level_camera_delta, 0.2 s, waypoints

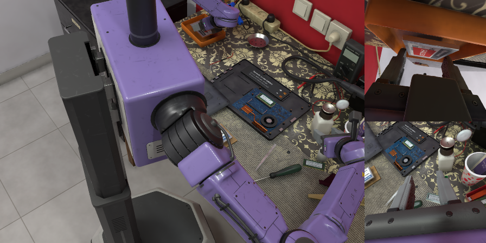R 405 918 694, -9 57 81, 99 0 11, 41. L 81 1055 1375, -40 66 63, -85 0 -53, 69. Base. Camera 1096, 0 78 63, 100 1 0

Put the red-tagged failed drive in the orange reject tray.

R500500500 L499515501500500500490 B500500500
